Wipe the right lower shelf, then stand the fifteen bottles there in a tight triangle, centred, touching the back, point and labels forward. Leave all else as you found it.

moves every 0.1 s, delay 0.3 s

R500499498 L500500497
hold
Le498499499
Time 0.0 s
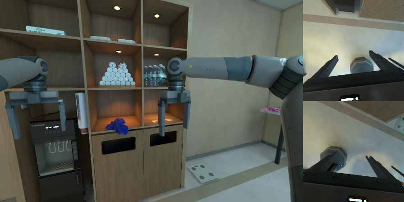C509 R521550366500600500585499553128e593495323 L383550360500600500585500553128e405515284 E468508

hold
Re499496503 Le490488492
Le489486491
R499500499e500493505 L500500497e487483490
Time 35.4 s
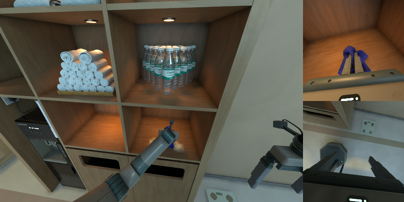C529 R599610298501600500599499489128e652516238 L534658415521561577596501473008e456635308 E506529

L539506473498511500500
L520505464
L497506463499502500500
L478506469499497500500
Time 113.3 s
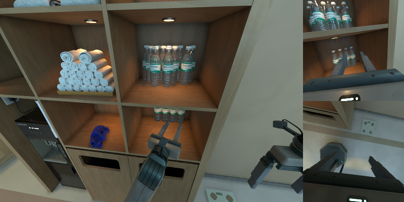C529 R599610298501600500599499489128e652516238 L526592361546501589589500454053e453659268 E506529

L525427489500510500500e534449575
L518425494500508500500e527439581
L510423498e519431584
L497424502500501500500e515425577
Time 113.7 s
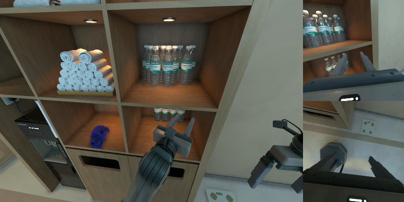C529 R599610298501600500599499489128e652516238 L535573351556501583583500444053e461651282 E506529

L485425506500497500500e508421572
L473429512500493500500e506425559
L464433519501490500500e503431548
L460441529500488500500
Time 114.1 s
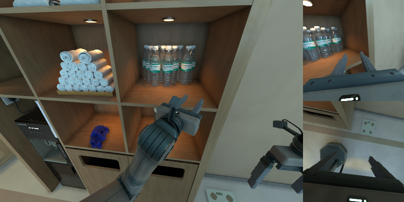C529 R599610298501600500599499489128e652516238 L538549351560501580580500440053e469631308 E506529

L458448539500487500500
L458456549500487500500
L458463556501487499500
L460470562501487499500
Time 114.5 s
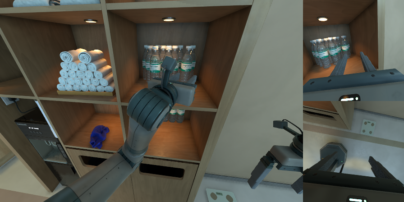C529 R599609298501600500599499489128e652516238 L528529358552501586586500448053e471608325 E506529

L462476565501487499500
L464481567501487500500
L466485568501488500500
L468487566500489500500e477488510
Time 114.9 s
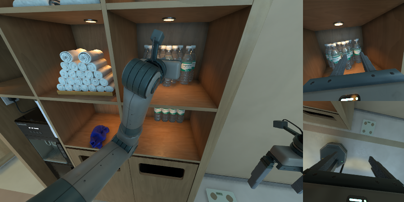C529 R599609298501600500599499489128e652516238 L516517377539501592592500461053e466596332 E506529

L470489562500490500500
L475491550500492500500
L481494537501494500500
L487495524501496499500
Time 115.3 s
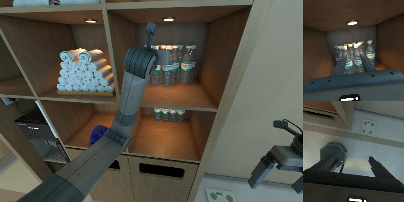C529 R599609298501600500599499489128e652516237 L505512401525501597597500475053e457590337 E506529

L492497515501497499500
L495497508
hold
hold
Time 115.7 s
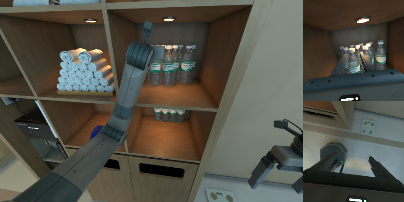C529 R599609298501600500599499489128e653516237 L500511411520501598598500480053e455588338 E506529

hold
L499499504
L501498511
L503497523
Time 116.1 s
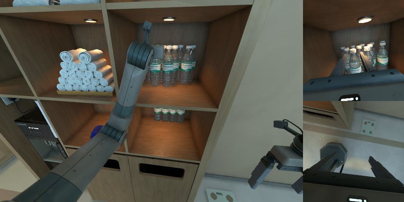C529 R599609298501600500599499489128e652516237 L500510413519500598598500481053e454588338 E506529

L505497532
L506497536
L505497534
L504498527
